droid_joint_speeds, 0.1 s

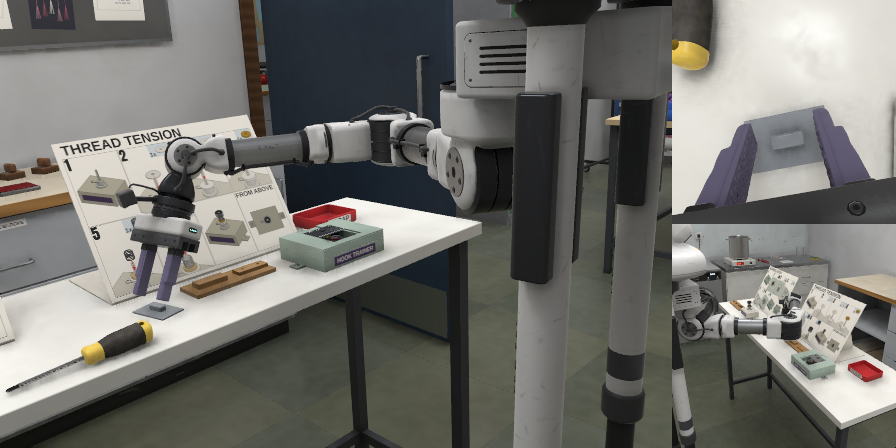R joints 41 89 -90 97 -72 68 -44, 752 181 889, -6 48 -88, 99 12 0, 44. Torso joints 613. Camera -114 725 1259, 63 -73 -28, -77 -63 -7

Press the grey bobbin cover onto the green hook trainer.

[0.00, 0.00, 0.00, 0.00, 0.00, 0.00, 0.00, 0.60, 0.000]
